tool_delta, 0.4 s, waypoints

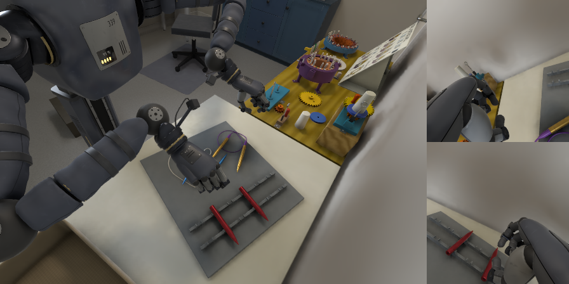R 39 472 261, 38 92 -10, 66 -35 -67, 9, tips 17 30 106, 18 64 108, 7 43 74, -10 41 66, -21 39 60. L 181 470 539, 33 92 -22, -86 39 34, 9, tips 18 -30 107, 18 -64 108, 7 -43 74, -10 -40 66, -22 -39 59. Base. Camera 603, 6 76 64, 100 -7 0

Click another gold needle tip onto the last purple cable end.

done
